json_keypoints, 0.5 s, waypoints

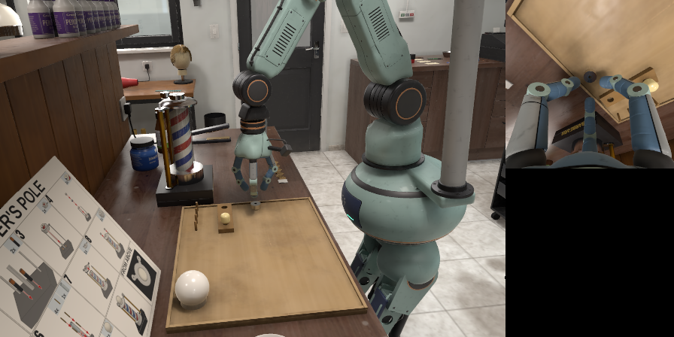R 376 94 69, 1 1 -100, 92 38 1, 35, tips 0 -25 146, 22 13 146, -22 13 146. Base. Camera 454 982 494, -8 -92 -39, -99 10 -3
{"arm": {"points": [375.1, 93.2, 189.1, 350.6, 83.4, 68.8, 401.6, 104.3, 69.4], "thumb": [0.0, -25.2, 145.9], "index": [22.4, 12.6, 146.2], "middle": [-22.1, 13.1, 146.3]}, "base": [0.0, 0.0, 0.000]}

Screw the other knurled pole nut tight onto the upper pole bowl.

{"arm": {"points": [375.4, 95.0, 145.3, 350.4, 84.6, 25.2, 401.3, 106.3, 25.4], "index": [23.0, 11.9, 146.2], "middle": [-22.0, 13.8, 146.2]}, "base": [-0.1, 0.1, 0.000]}
